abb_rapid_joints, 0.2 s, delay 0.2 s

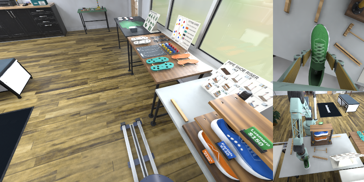R joints 42 38 103 0 39 -20, 607 -516 147, 2 -1 -100, 38 92 -1, 75. Torso joints 23. Base. Head 37 48. Camera 43 258 731, 53 41 -74, 61 -80 0
MoveAbsJ [41.8,37.6,102.7,0.1,38.5,-19.6], vmax, fine, tool0;
g_MoveTo 75.0;
Set_torso [23.2];
Set_base [0.0,0.0,0.0];
Set_head [37.3,47.9];

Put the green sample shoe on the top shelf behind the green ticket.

MoveAbsJ [38.7,30.1,106.1,0.0,43.5,-34.0], vmax, fine, tool0;
g_MoveTo 65.4;
Set_base [-0.1,0.1,0.0];
Set_head [37.2,47.9];
